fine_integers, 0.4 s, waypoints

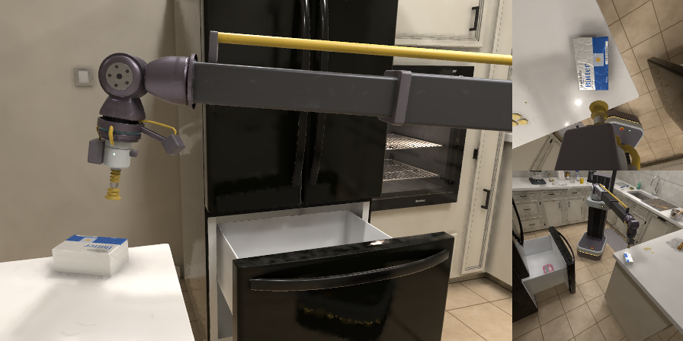R 966 506 694, 13 12 -98, 49 -87 -4, 40. Camera 474 958 896, 44 -86 -24, -89 -46 1
96578,50584,69441,-29508,-7689,-2335,4000

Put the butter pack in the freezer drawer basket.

96341,50512,61907,-29511,-7695,-2325,0
